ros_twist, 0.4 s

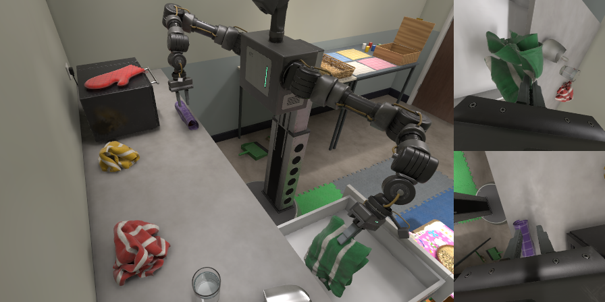R 450 -163 1082, 0 17 -98, 100 0 0, 30. L 263 753 1041, 61 -3 -79, 79 -4 61, 3. Camera 766 1016 1739, -33 -70 -63, -90 43 0

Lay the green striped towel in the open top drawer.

right_twist: {linear: {x: 0.000, y: 0.000, z: 0.000}, angular: {x: 0.00, y: 0.00, z: 0.00}}
right_gripper: {position: 0.030}
left_twist: {linear: {x: 0.033, y: 0.160, z: -0.055}, angular: {x: 0.00, y: 0.19, z: 0.08}}
left_gripper: {position: 0.001}
